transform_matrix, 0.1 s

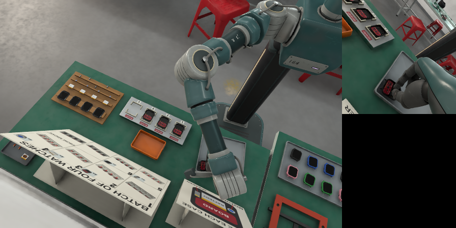R 500 -207 23, 0 0 -100, -98 -18 0, 0, tips 15 40 123, 17 52 125, 6 44 69, -10 41 62, -22 40 56. Base. Camera 793 -331 827, -48 -6 -87, -29 95 9
matrix: 0.179 -0.984 -0.005 0.500 -0.984 -0.179 0.002 -0.207 -0.003 0.004 -1.000 0.023; gripper: 0.000; thumb: 0.015 0.040 0.123; index: 0.017 0.052 0.125; middle: 0.006 0.044 0.069; ring: -0.010 0.041 0.062; little: -0.022 0.040 0.056
base: 0.000 0.000 0.000

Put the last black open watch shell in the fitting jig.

matrix: 0.179 -0.984 -0.005 0.498 -0.984 -0.179 0.002 -0.207 -0.003 0.004 -1.000 0.022; thumb: 0.015 0.038 0.124; index: 0.017 0.055 0.126; middle: 0.006 0.043 0.074; ring: -0.010 0.040 0.066; little: -0.021 0.039 0.059
